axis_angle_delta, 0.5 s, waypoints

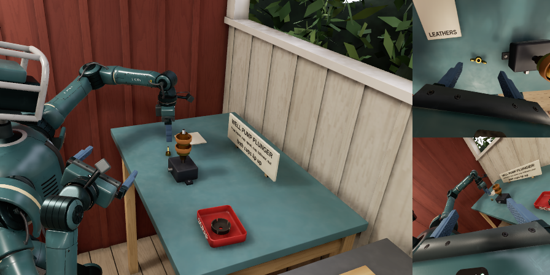R 298 -172 273, 41 91 -7, 83 -40 -38, 110. L 496 313 99, 4 0 -100, -12 -99 0, 81. Base. Camera 338 -958 748, 21 86 -46, 98 -21 5

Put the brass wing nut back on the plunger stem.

right position: 0.0 0.0 0.0
left position: -0.2 0.7 -4.7; rotation: 0.10 0.98 0.15 2.6
base: 0.0 0.0 0.0
